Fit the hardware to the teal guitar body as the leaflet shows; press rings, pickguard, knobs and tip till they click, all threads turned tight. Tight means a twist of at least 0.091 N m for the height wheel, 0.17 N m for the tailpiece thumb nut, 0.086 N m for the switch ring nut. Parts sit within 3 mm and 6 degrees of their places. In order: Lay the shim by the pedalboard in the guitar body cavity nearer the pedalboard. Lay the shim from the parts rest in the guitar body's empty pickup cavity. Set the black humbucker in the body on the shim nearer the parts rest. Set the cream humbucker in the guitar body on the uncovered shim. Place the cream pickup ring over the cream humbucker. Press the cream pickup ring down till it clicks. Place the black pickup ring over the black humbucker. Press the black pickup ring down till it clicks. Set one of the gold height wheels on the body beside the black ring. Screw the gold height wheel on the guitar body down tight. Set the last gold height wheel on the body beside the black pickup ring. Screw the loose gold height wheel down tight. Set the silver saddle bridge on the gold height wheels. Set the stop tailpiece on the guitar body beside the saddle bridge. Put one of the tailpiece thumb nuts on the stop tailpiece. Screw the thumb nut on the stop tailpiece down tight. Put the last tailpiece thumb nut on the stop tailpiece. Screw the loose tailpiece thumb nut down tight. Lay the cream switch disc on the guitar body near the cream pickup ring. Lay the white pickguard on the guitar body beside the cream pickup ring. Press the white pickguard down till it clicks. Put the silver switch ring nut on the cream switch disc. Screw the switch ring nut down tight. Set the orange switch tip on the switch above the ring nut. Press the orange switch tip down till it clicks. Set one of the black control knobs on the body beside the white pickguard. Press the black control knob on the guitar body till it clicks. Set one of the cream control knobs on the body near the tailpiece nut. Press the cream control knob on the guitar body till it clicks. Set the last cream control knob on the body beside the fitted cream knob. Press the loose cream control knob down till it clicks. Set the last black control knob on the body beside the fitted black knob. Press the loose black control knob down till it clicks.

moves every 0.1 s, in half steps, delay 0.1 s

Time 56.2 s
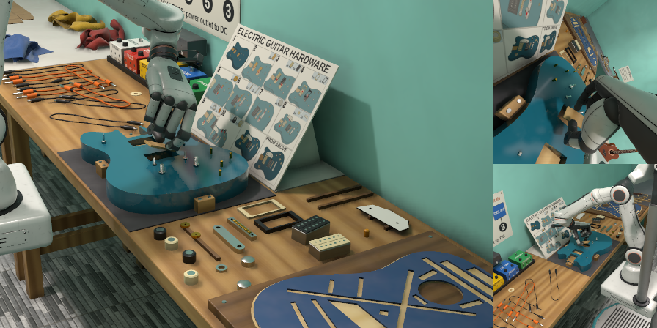C524 R456664639469593478553497415015t525541655i525589657m509564589r486560580l469560572e384553622

R504510499
R502510498
R500510498
R500510500
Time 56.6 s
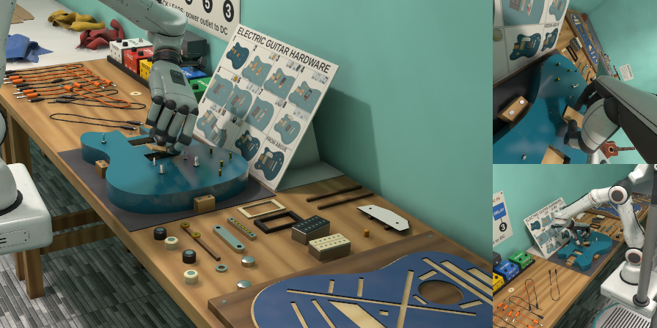C524 R456666639468592478552498414015t525541655i525589657m509564589r486560580l469560572e386554623

R502510500
R502510500
R502510500
R498498498
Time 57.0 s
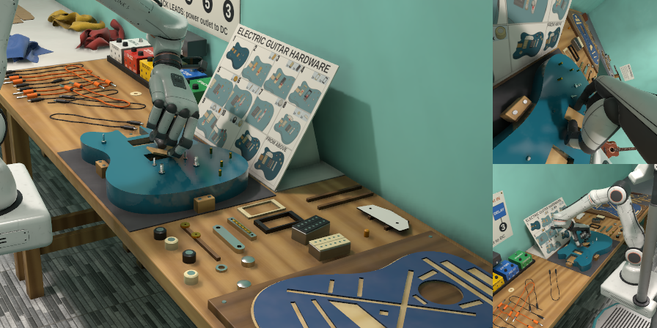C524 R457668640468592478552498414015t523541655i525589657m509564589r486560580l469560572e387554624

hold
hold
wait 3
R500500500t500504498i501496498
Rt500501500i500499500
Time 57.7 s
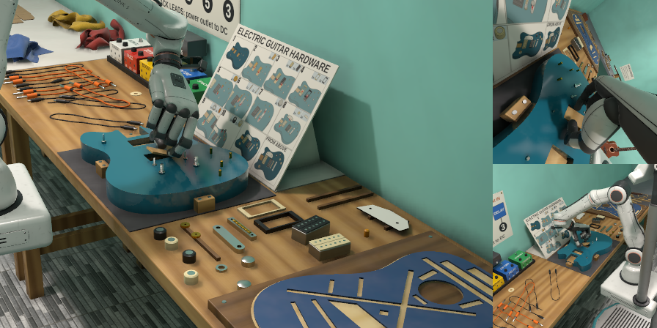C524 R456668639468592478552498415015t524541655i525589657m509564589r486560580l469560572e387554624

Rt500499500i500501500
R500498498t500498500i500502500
Rt500497500i500502500
Rt500498500i499503500m500499502r500499501l500499501
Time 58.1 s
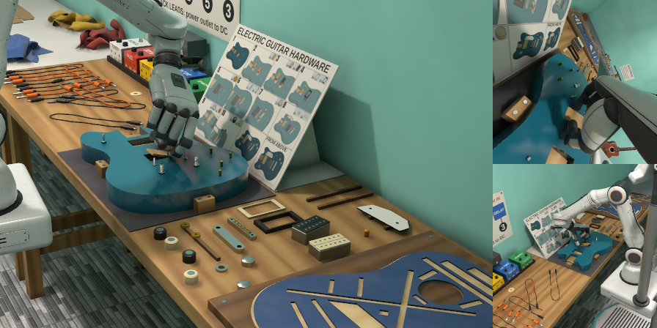C524 R457668640468592478552498415017t524539655i525591657m509564589r486560580l469560572e387554624

Rt500501500m500499507r500499502l501498505
Rm500497511r500498509l500498504
Rm500498511r500500507l501498507
Rm500500508r500499504l500499505
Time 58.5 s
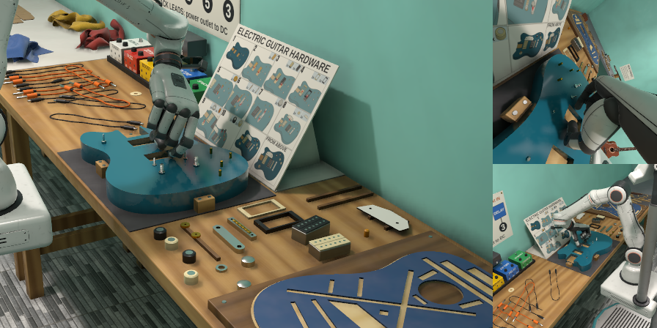C524 R457668640468592478552498415016t524540655i524593657m509562598r486558586l469557576e387554624

Rm499501505r500500503l500501504
Rr500500503l501500502
Rr500500503l501500502
Rm500500501r500500503
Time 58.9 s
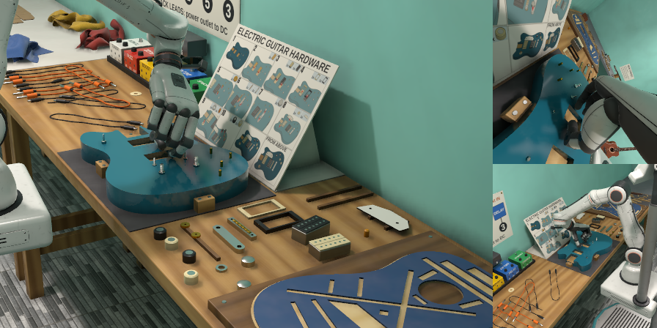C524 R457668640468592478552498415017t524540655i524594657m508562605r486558591l469557582e387554624

Rr500499502l500499502
R500500498r500499502
Rl501499501
hold
R498500498
hold
Rt500501500
R498492498
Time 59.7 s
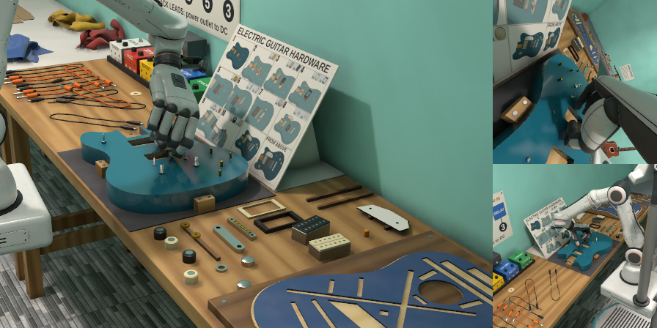C524 R457668639468592478552498415016t524540655i524594657m509562605r486557593l470555584e387554624

R499484496t500498499i500501499
R504478489502500498500t499492500i499507500
R512476476503498496500i499506500
R530476446505496495500
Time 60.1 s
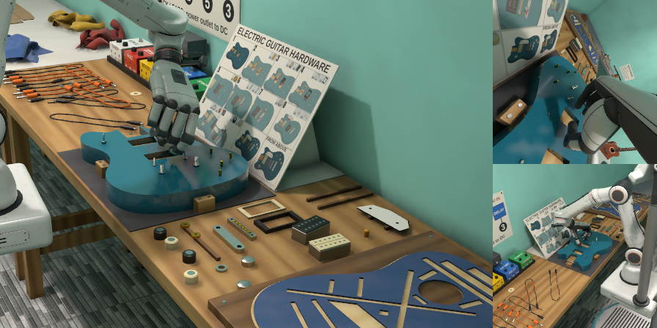C524 R458664637470593479552498415025t523534655i523599657m509562605r486557593l470555584e385553621

R549480417506494491500t500499500
R564486400506494489500
R573490399506494489500
R579492398506492487500
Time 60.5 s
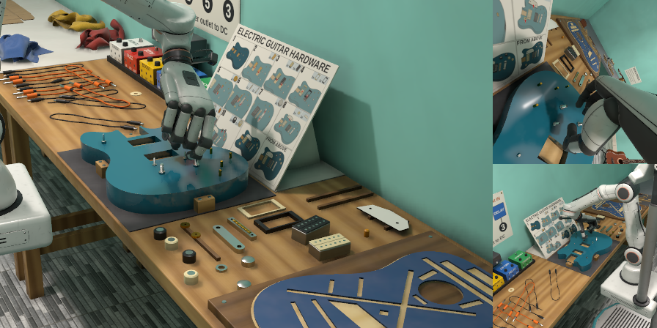C524 R472661618476596483556500417027t523533655i523600657m509562605r486557593l470555584e382552614

R583494401506492487500
R587496402507492485500
R587500408505492485500
R591500409505492485500
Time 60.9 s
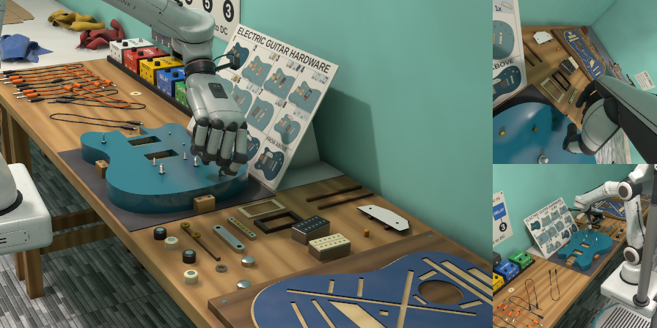C524 R490661598484598488560500420027t523533655i523600657m509562605r486557593l470555584e386552610

R595502411507490485500
R596504415507492485500
R600506418507492485500
R598512428507492485500
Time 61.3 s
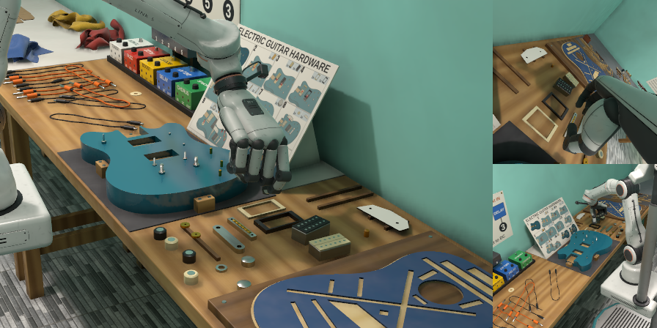C524 R512662580492600494565500424027t523533655i523600657m509562605r486557594l470555584e397556605

R595518436506494487500
R578526451504494489500
R559530468504496489500
R534530482
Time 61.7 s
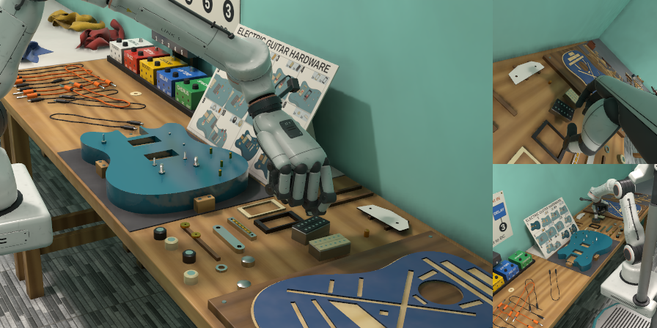C524 R529668570498600499568500427027t523533655i523600657m509562605r486557594l470555584e410562600

R515524495501498494500
R504512499
hold
hold
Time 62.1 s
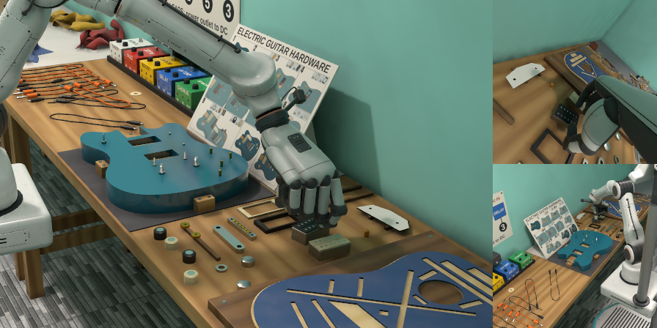C524 R532671568501600499569499428027t523533655i523600657m509562605r486557594l470555584e412563599

R498500502
R498500502
R497500504
R501504506
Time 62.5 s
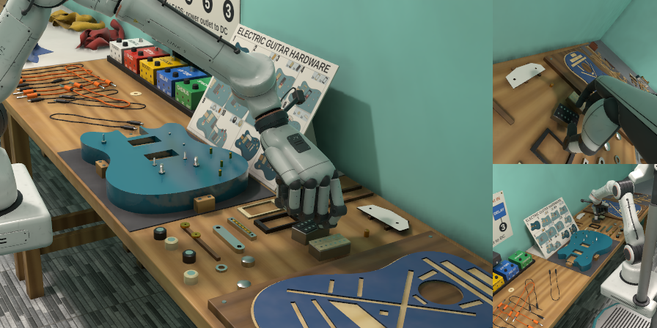C524 R532671569501600499569499428027t523533655i523600657m509562605r486557594l470555584e412563600

R503512509
R505518509
R505518509
R503516507
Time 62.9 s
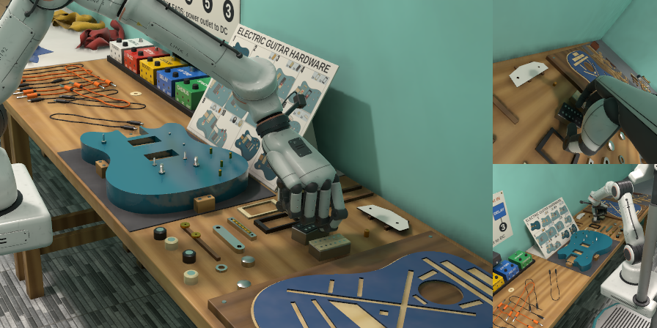C524 R533675571501600499569499428027t523533655i523600657m509562605r486557594l470555584e414565600

R502512502
R500506500
Ri500501500
hold
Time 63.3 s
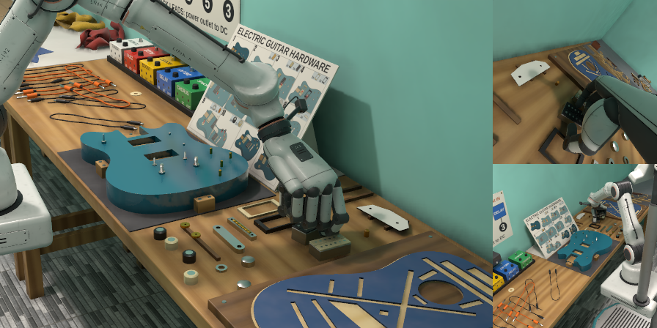C524 R533676571501600499569498427026t523533655i523599656m509562605r486557594l470555584e415565600

Rt501507500i501496500
hold
Ri501495500
R496500501500500500500t499498500i500495500
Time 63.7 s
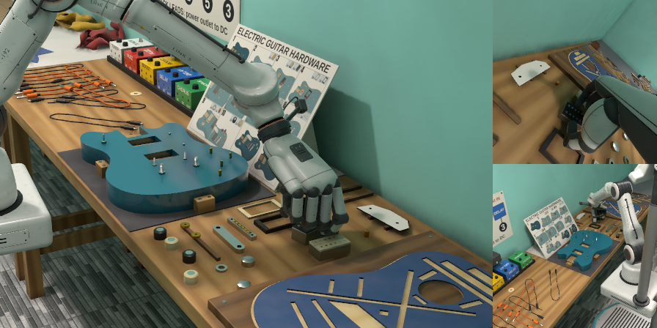C524 R533677571501600499569498428019t524539655i524596656m509562605r486557594l470555584e415565600

Ri500499500
Rt500501499i500498499m500500499r500500499
Rt501506498i501495498m500500496r500500496l500501497
R498500500t501510497i501491497m500500495l501500496
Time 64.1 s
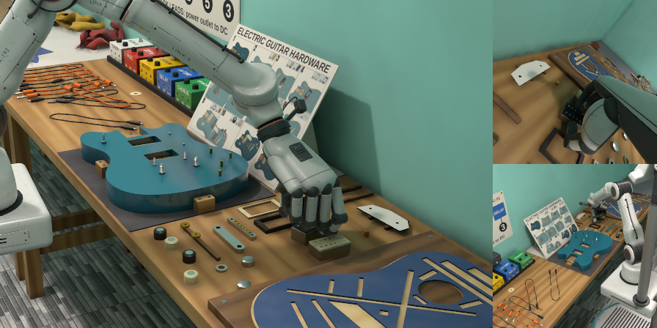C524 R533677571502600499569498428018t524538654i524594656m509562604r486557592l470556583e415565600

Rm500500495r500500496l501501496
Rm500500496r500500496l501501496
Ri501492498m500500496r500500496
Rm500500496r500501496l500501497
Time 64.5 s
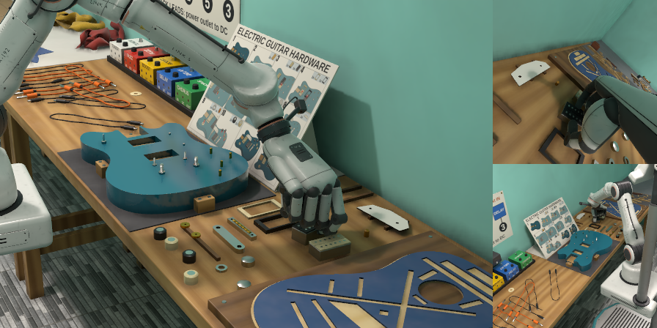C524 R533677571502600499569498428017t524540654i524593656m509562597r486557587l470557578e415565600

Rm500500496r499501496l500501497
R498496502m500500496r499501496l500501497
R498490502i501492497m500500496r499501496l500501497
R498480500m501501496
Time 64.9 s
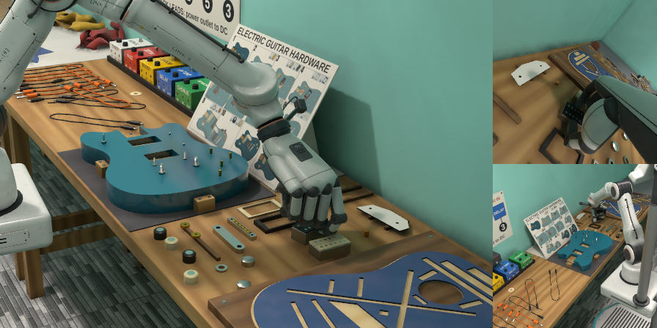C524 R533676571501600499569498428017t524539654i524593656m509562592r486558582l469558574e414565600

R498470500r500502498l500501498
R498466502
R495460503
R488450512500502500500m500501499r499502499
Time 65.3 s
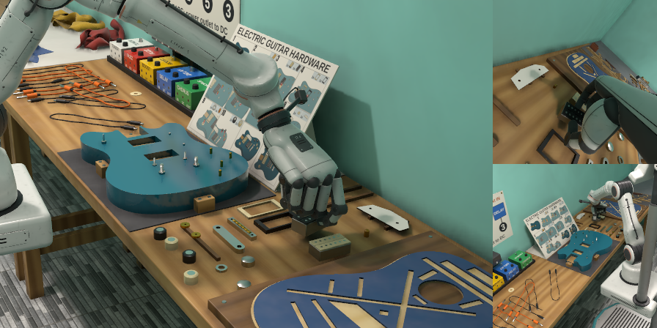C524 R533670571501600499569498427017t524539654i524593656m510563590r486560580l469559572e412563601

R470432531500504500500
R450428554500504500500
R434440576500506500500
R425460590500506502500
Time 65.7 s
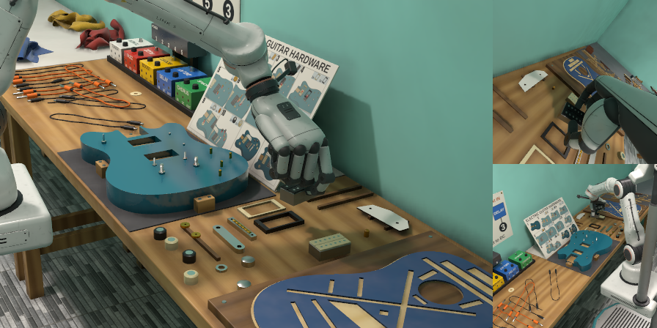C524 R524656582502600499566498425018t524539654i524593656m510564589r485561579l469560572e400557605

R420474597500506502500
R418482597502506502500
R416490595501508504500
R417494593501508504500
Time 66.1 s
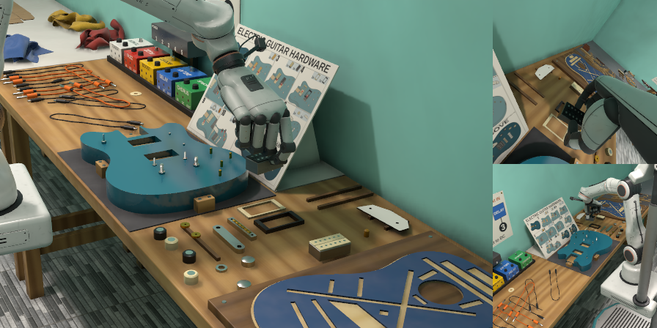C524 R507652602503600498562497422018t524539654i524593656m510564589r485561579l469560572e386552609

R412496594502506502500
R409498591502506502500
R405502587503508505500
R403506580503508505500
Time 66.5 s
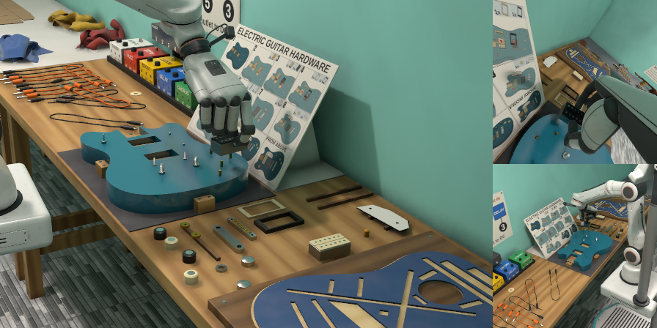C524 R488652622503600498558497418018t524539654i524593656m510564589r485561579l469560572e375550610

R397510575501506504500
R397514567501506504500
R399522553503506505500
R408528539503504505500
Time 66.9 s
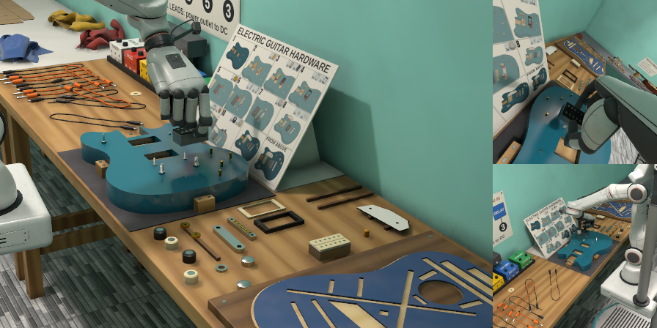C524 R466655636503600498554497416018t524539654i524593656m510564589r485561579l469560572e366549607

R427536522501504504500
R452536510
R475530502
R490520498
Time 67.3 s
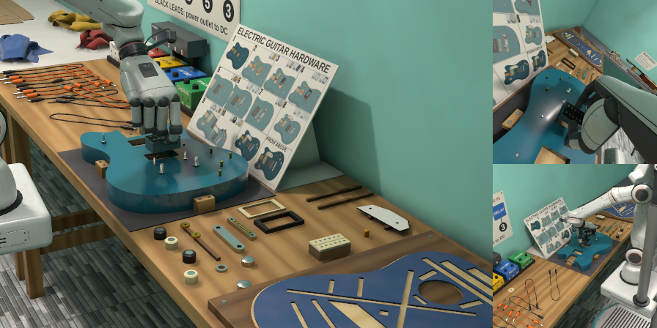C524 R455662639502600498552497415018t524539654i524593656m510564589r485561579l469560572e365549606

R496510497502502502500
hold
hold
R498500500494500489500
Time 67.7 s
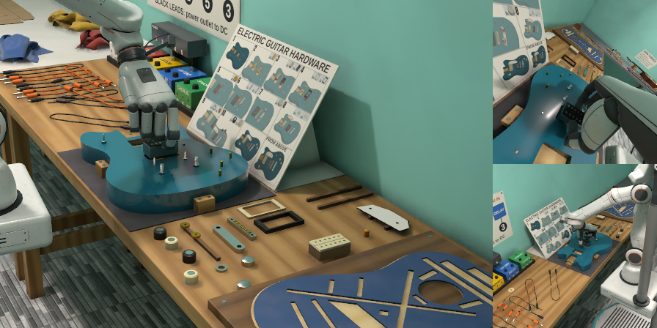C524 R454664639501600499552498414018t524539654i524593656m510564589r485561579l469560572e365549606

R498502500490502478500
R496504499491502480500
R498506500
R498504500500500500500
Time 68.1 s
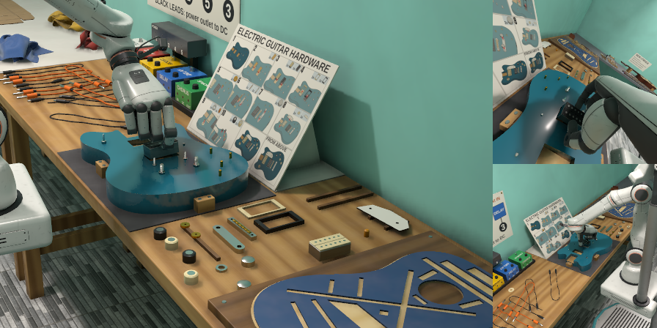C524 R454665639513599493550487414018t524539654i524593656m510564589r485561579l469560572e366549607

R496502499503500505500
R498502498505500509500
R503504496506500511500
R504506499506500511500
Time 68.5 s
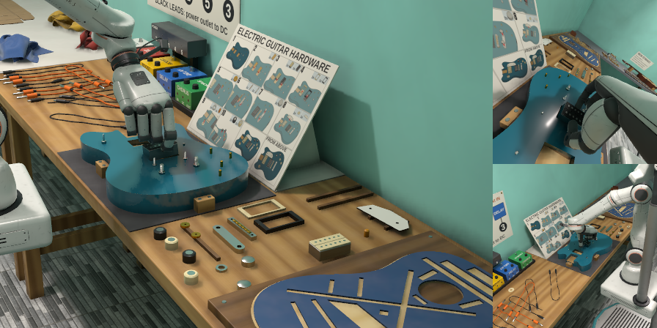C524 R454666639507600496550493414018t524539654i524593656m510564589r485561579l469560572e366549607

R504504499505500509500
hold
hold
R498498498
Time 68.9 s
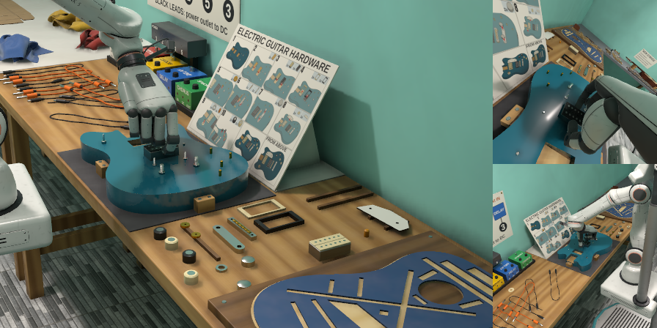C524 R454666639503600498551496414018t524539654i524593656m510564589r485561579l469560572e366549607

hold
hold
R500504500
R500508500
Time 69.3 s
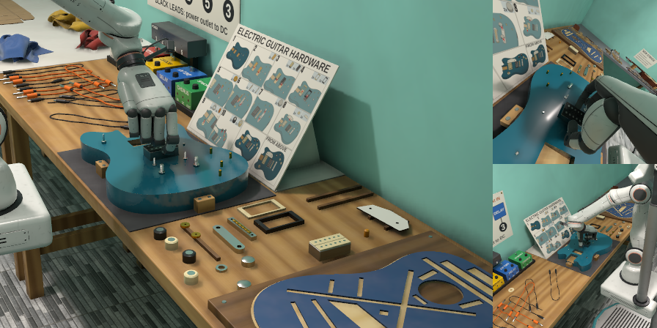C524 R454667639503600498551496414018t524539654i524593656m510564589r485561579l469560572e366549607

R498510498
R498508498
R500506498
R500506500
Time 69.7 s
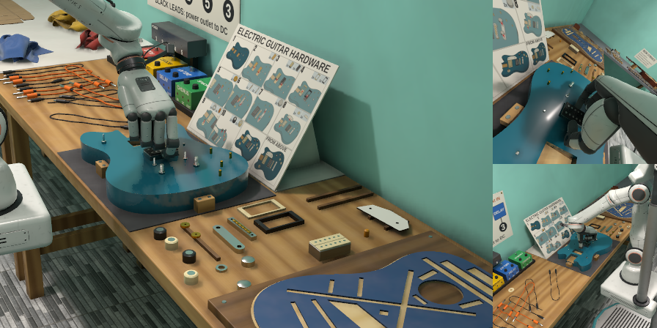C524 R454669639503600498551496414018t524539654i524593656m510564589r485561579l469560572e367549608

R500508500
R500498498
hold
hold
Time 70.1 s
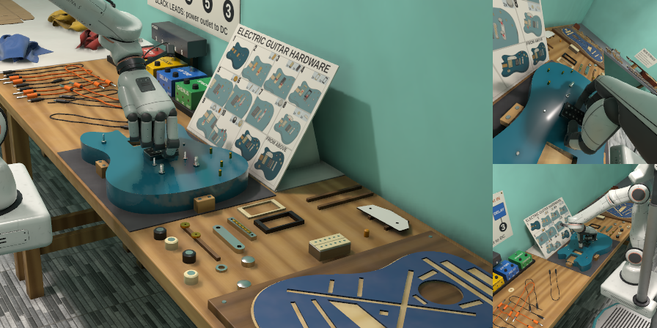C524 R454669639503600498551496414018t524539654i524593656m510564589r485561579l469560572e367549608

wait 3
R498500500t501505499i501495498
Rt500501500i500499500
Rt500499500i500501500
Rt500498500i500501500
Rt500498500i500502500
Rt500497500i500502500
Rt499497500i499502500
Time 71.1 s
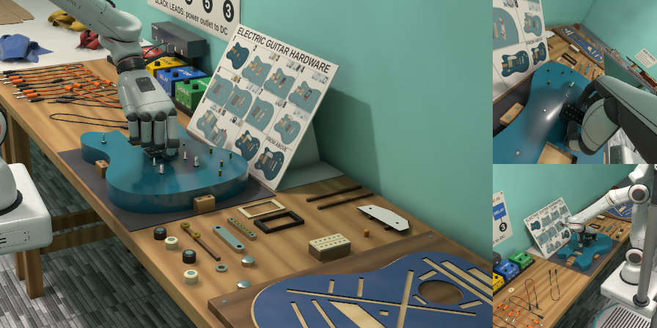C524 R454669639503600498551496414021t524537654i524596656m510564589r485561579l469560572e367549608

Rt500498500m500499502r500499501l500499501
Ri500501500m500499508r500498506l501498505
Ri500501500m499497510r500498505l501498504
Rm499498510r500498508l501498507
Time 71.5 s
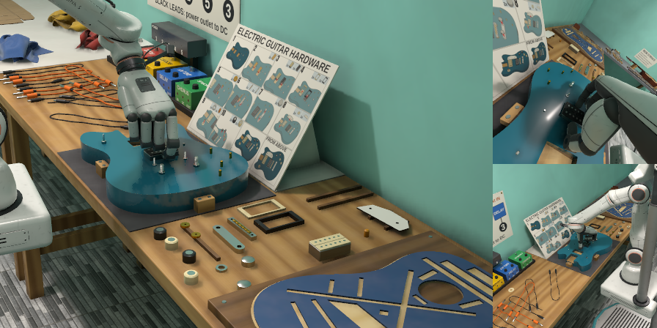C524 R454669639503600498551496414024t523534654i524597656m510563594r485559583l469558575e367549608

Rm499500508r500500506l500499505
Rr500500505l500500504
Rm500501503r500500503l501500502
Rr500500503l501500502
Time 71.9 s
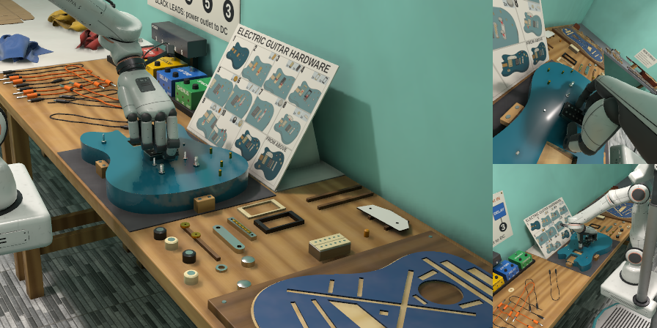C524 R454669639503600498551496414024t523534654i524598656m508562604r486558591l469557582e367549608

R500496498m500500501r500499502l501500502
R500488498r500499502l501500502
R500480500l501499501
R500474500l501499501
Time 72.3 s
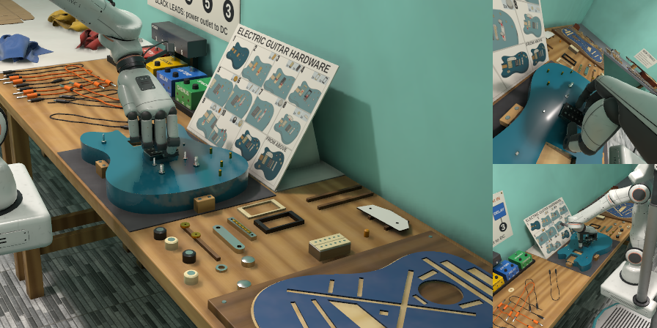C524 R454667639503600498551496414024t523534654i524598656m509562605r486557593l470556584e366549607

R503474494t500498500i500502500
R513478482
R531484465
R553490440
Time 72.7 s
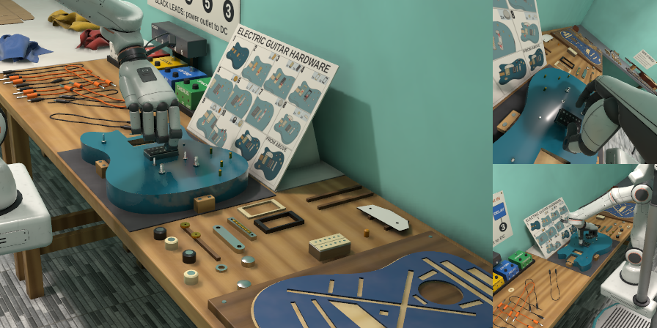C524 R457662635503600498551497414027t523533654i524600656m509562605r486557594l470555584e364549605

R572492417
R581494407
R584496403
R585498401498502498500
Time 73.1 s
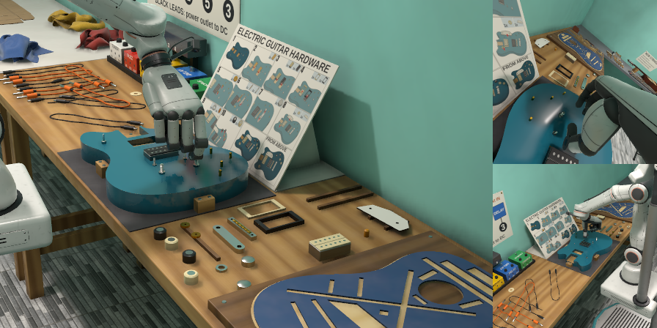C524 R474661616502600499551498414027t523533654i524600656m508562605r486557594l470555584e368549607

R585498401498502498500
R587500402
R588500402498500498500
R588500406
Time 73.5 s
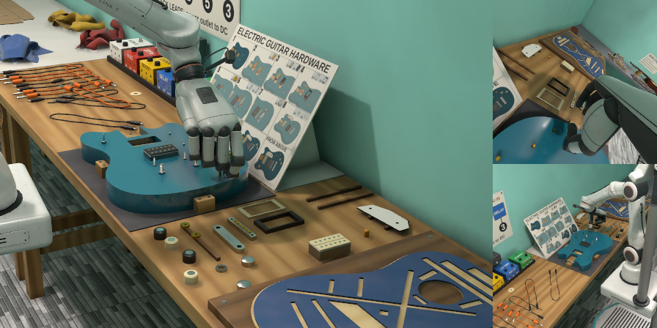C524 R493661596501600500550500414027t523533654i524600656m508562605r486557594l470555584e380551607

R588502404
R590504406
R591504409496502497500
R593508411
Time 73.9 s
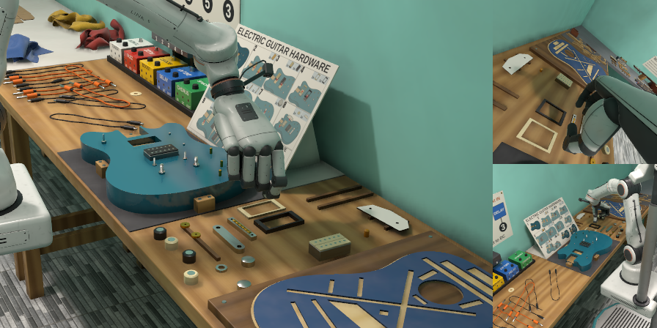C524 R513662576500600500550500413027t523533654i524600656m508562605r486557594l470555584e397556604

R594512415
R591516423498500498500
R583522433
R565530453
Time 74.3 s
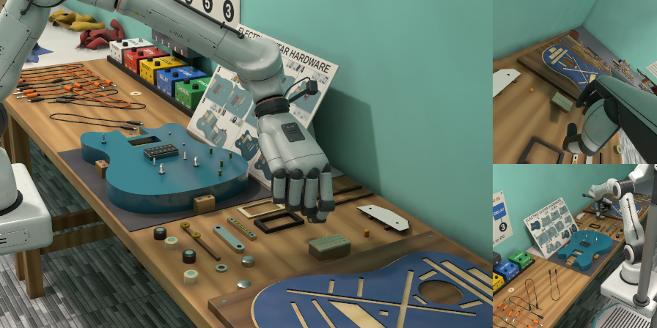C524 R532665559499600500550500413027t523533654i524600656m508562605r486557594l470555584e415566598

R548532470
R524526488
R509518497
hold
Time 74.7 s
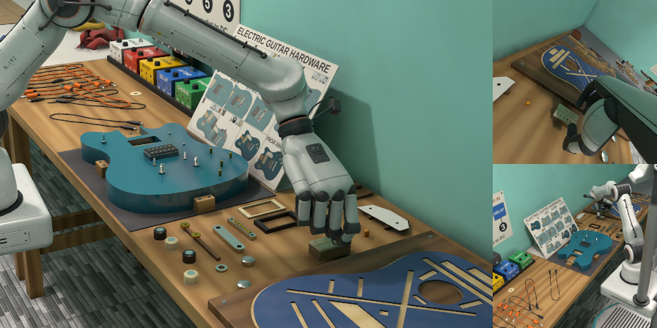C524 R539671554500600499550499413027t523533654i524600656m508562605r486557594l470555584e422572596

hold
hold
hold
R498500502
hold
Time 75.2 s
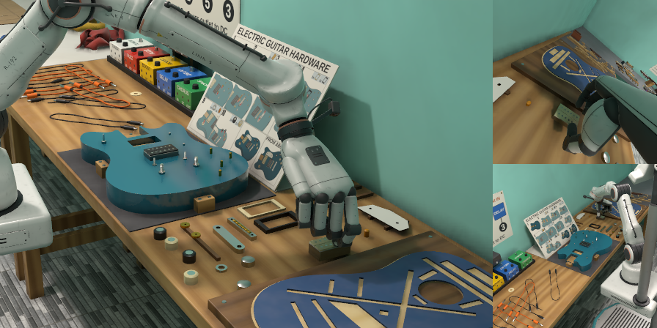C524 R539672554501600499550499413027t523533654i524600656m508562605r486557594l470555584e422572596

R499502504
R501508506500502500500
R505514507
R505518505
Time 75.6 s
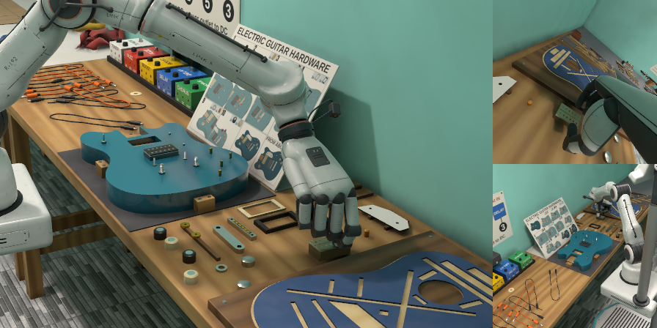C524 R540674555501600499549499413027t523533654i524600656m508562605r486557594l470555584e423573596

R505518505
R502516502
R500508500
R498500500
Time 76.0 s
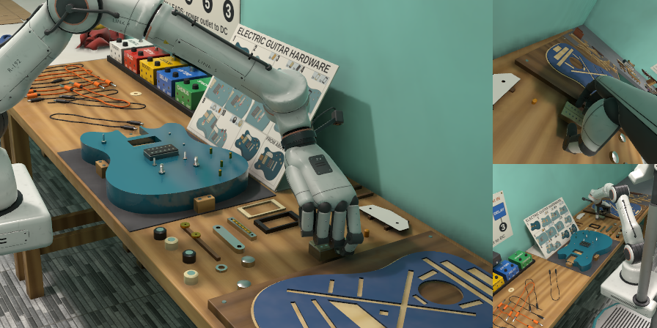C524 R541678556501600499549499413027t523533654i524600656m508562605r486557594l470555584e425574596

hold
Rt501507500i500496500
Ri500495500
Ri500495500
Ri501495500
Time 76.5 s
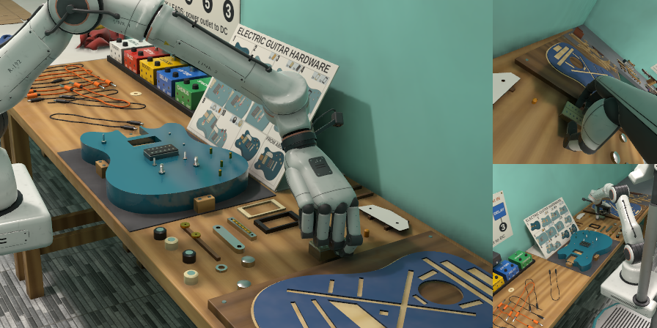C524 R541678556501600499549499413019t524539654i524596656m509562605r486557594l470555584e425574596

Rt499498500i500499499
Rt500501499i501496498m500500498r500500498l500500498
Rt500506498i501494497m500500495r500500496l501500496
Rt501508498i501493498r500500496
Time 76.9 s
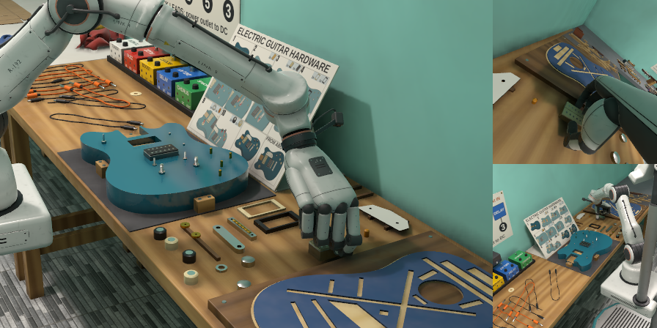C524 R541678556501600499549499413018t524538654i524594656m509562604r486557592l470555583e425574596

Rt501509498i501492498m500500495r500500496l501501496
Rm501500496r500500496l501501496
Rm501500496r500501496
Ri501492497m500500496r500501496l500501497
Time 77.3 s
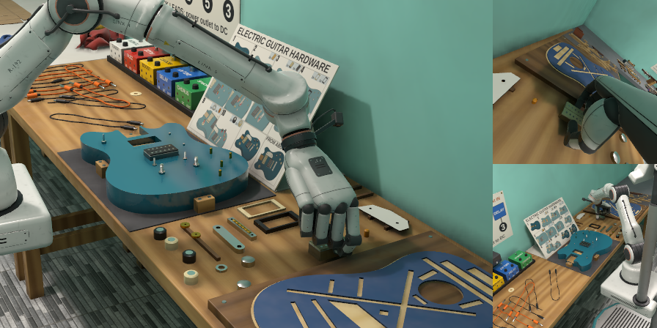C524 R541678556501600499549499413017t524540654i524593656m509562597r486557587l470556578e425574596

Rm500500496r500501496l500501497
Rm500500496r500501496l500501497
Rm500501496r500501497l500501497
R496496501
